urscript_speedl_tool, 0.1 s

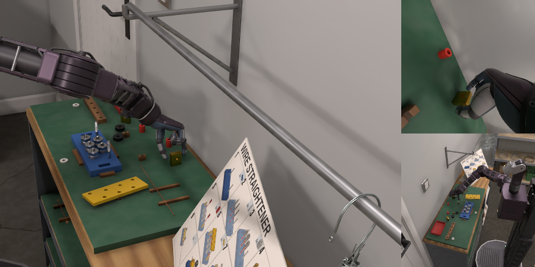R -45 791 1348, 22 90 -38, 86 0 50, 26, tips 13 13 104, 13 65 105, 6 37 57, -8 35 51, -18 35 46. Base. Camera 841, 1 47 88, 100 -3 0

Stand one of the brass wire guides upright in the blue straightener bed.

speedl(in_tool([-0.017, 0.000, -0.009, 0.06, 0.98, -0.03]), a=5)
rq_move(171)
set_thumb([0.000, 0.000, 0.000])
set_index([0.000, 0.000, 0.000])
set_middle([-0.010, -0.002, 0.021])
set_ring([0.000, 0.001, 0.010])
set_little([0.010, -0.015, 0.025])
set_base([0.000, 0.000, 0.00])
